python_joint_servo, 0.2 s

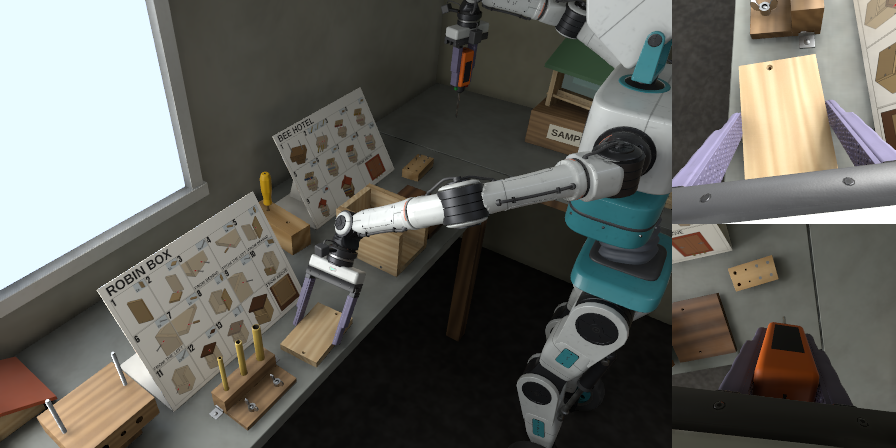R joints 108 27 -93 59 -79 104 54, 576 -225 328, -1 0 -100, -37 -93 0, 42. L joints 84 50 -123 58 -111 67 116, 507 618 21, -3 59 -81, 100 5 0, 99. Torso joints 402. Base. Camera -31 1284 985, 46 -64 -61, -82 -58 -1
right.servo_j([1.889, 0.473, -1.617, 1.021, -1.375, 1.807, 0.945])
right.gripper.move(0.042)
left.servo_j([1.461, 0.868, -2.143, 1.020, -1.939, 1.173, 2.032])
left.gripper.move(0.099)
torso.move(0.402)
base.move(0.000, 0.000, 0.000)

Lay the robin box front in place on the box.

right.servo_j([1.892, 0.475, -1.616, 1.025, -1.374, 1.808, 0.947])
right.gripper.move(0.032)
left.servo_j([1.505, 0.891, -2.142, 1.072, -1.950, 1.212, 2.037])
left.gripper.move(0.089)
